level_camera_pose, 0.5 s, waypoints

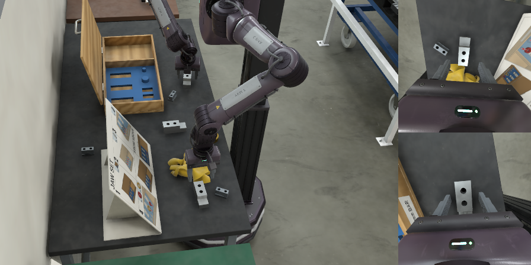R 6 1316 1734, 1 95 31, 100 0 -3, 67. L 62 1230 1054, 0 100 0, -97 0 -23, 67. Base. Camera 1348, 3 70 72, 100 -5 0
R502829683501595531600500497067 L516808514500600500403500477067 B500500500

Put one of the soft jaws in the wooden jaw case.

R502829683501595531600500497027
